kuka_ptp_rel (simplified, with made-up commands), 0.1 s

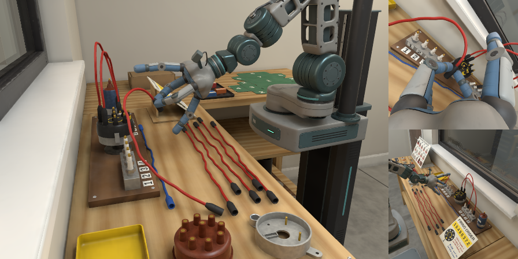R joints -85 83 -1 138 9 -19 96, 555 137 1041, 88 -11 -46, -11 -99 1, 9, tips 0 -14 156, 100 0 155, 0 14 157, -98 0 156. Torso joints 573. Base. Camera 755 963 1283, -32 -88 -36, -94 34 -2

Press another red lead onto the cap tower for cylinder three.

PTP_REL {A1 -2.75, A2 2.94, A3 5.48, A4 -5.09, A5 -0.48, A6 -0.89, A7 -0.18}
GRIP(0.0)
